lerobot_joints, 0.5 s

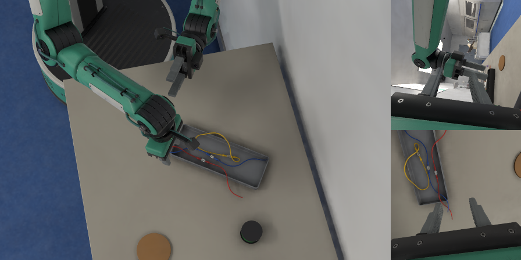R joints 28 27 6 80 26 -101 161, 641 -500 136, 18 3 -98, 17 -99 0, 50. L joints 55 -11 -98 53 50 32 93, 558 -367 202, 21 -96 18, 18 -15 -97, 50. Torso joints 820. Camera 947 -979 1703, -17 33 -93, 84 54 4
{"right_j1.pos": 28.2, "right_j2.pos": 27.3, "right_j3.pos": 5.5, "right_j4.pos": 80.1, "right_j5.pos": 26.2, "right_j6.pos": -101.5, "right_j7.pos": 161.2, "right_grip.pos": 46, "left_j1.pos": 55.0, "left_j2.pos": -10.8, "left_j3.pos": -98.3, "left_j4.pos": 53.2, "left_j5.pos": 50.0, "left_j6.pos": 31.8, "left_j7.pos": 92.6, "left_grip.pos": 46, "t1.pos": 819.7}

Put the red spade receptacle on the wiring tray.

{"right_j1.pos": 27.6, "right_j2.pos": 29.1, "right_j3.pos": 7.5, "right_j4.pos": 82.0, "right_j5.pos": 27.7, "right_j6.pos": -104.0, "right_j7.pos": 160.2, "right_grip.pos": 46, "left_j1.pos": 55.0, "left_j2.pos": -10.7, "left_j3.pos": -98.3, "left_j4.pos": 53.2, "left_j5.pos": 50.0, "left_j6.pos": 31.8, "left_j7.pos": 92.6, "left_grip.pos": 46, "t1.pos": 819.7}
